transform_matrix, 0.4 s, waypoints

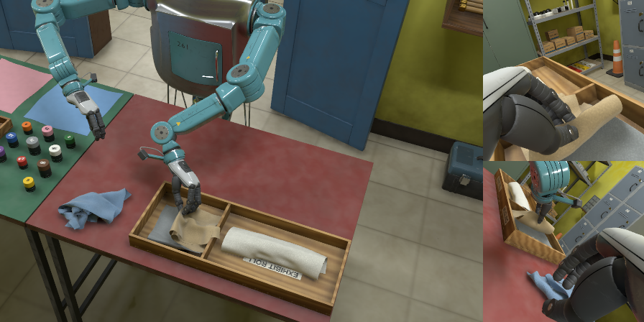R 586 -137 883, 25 34 -91, 52 74 42, 25, tips 15 27 124, 21 67 125, 4 67 125. L 724 211 837, 53 11 -84, -17 -96 -23, 0, tips 16 -43 123, 21 -57 125, 4 -58 125. Base. Camera 1621 640 2025, -68 -20 -70, -34 94 6
right matrix: -0.818 0.520 0.245 0.586 0.575 0.744 0.340 -0.137 -0.005 0.420 -0.908 0.883; gripper: 0.025; thumb: 0.015 0.027 0.124; index: 0.021 0.067 0.125; middle: 0.004 0.067 0.125
left matrix: 0.831 -0.169 0.530 0.724 -0.266 -0.958 0.111 0.211 0.488 -0.233 -0.841 0.837; gripper: 0.000; thumb: 0.016 -0.043 0.123; index: 0.021 -0.057 0.125; middle: 0.004 -0.058 0.125
base: 0.000 0.000 0.000

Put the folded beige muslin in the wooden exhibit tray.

right matrix: -0.818 0.520 0.245 0.586 0.575 0.744 0.341 -0.137 -0.005 0.420 -0.908 0.883; index: 0.021 0.066 0.125
left matrix: 0.833 -0.170 0.527 0.724 -0.262 -0.959 0.106 0.184 0.487 -0.226 -0.843 0.821; thumb: 0.017 -0.056 0.118; index: 0.020 -0.046 0.121; middle: 0.004 -0.053 0.123
